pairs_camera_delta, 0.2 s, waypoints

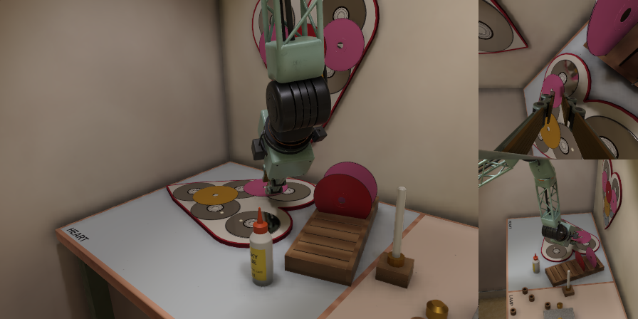R 78 55 910, -5 44 90, 16 89 -42, 20. Camera 411, -6 -94 -32

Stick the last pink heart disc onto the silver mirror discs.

position x=+9 y=-11 z=-13 rotation rx=+0.3 ry=-6.4 rz=-6.4
